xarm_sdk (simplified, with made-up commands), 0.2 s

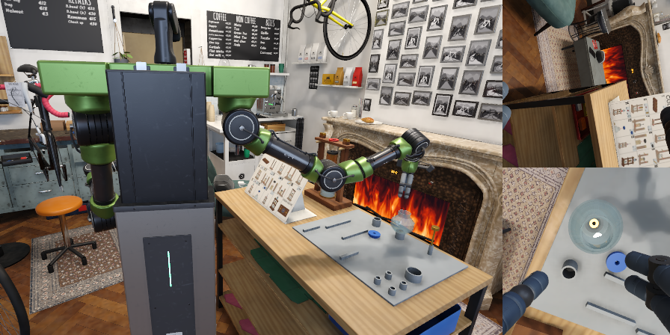R 116 -916 215, 0 0 -100, -77 64 0, 66, tips 0 -42 145, 12 41 146, -12 41 147. L 610 195 184, 57 -72 -40, -10 -54 84, 126, tips 0 75 145, 12 -74 147, -12 -74 147. Base. Camera -861 -97 657, 94 -17 -31, -17 -99 2
right.set_servo_cartesian([115.7, -916.1, 215.3, -180.0, 0.1, -129.9])
right.set_gripper_position(445)
right.move_thumb(0.0, -42.0, 145.2)
right.move_index(11.5, 41.3, 146.4)
right.move_middle(-11.5, 41.0, 146.6)
left.set_servo_cartesian([609.8, 195.1, 183.7, 115.3, -21.9, 28.1])
left.set_gripper_position(850)
left.move_thumb(0.0, 75.1, 145.4)
left.move_index(11.5, -74.1, 146.5)
left.move_middle(-11.5, -74.1, 146.5)
base.move(0.0, 0.0, 0.0)

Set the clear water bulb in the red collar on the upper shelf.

right.set_servo_cartesian([93.0, -919.4, 179.1, -179.9, -0.1, -130.0])
right.set_gripper_position(450)
right.move_thumb(0.0, -42.3, 145.2)
right.move_index(11.5, 41.5, 146.4)
right.move_middle(-11.5, 41.6, 146.7)
left.set_servo_cartesian([609.8, 195.0, 183.7, 115.3, -22.0, 28.1])
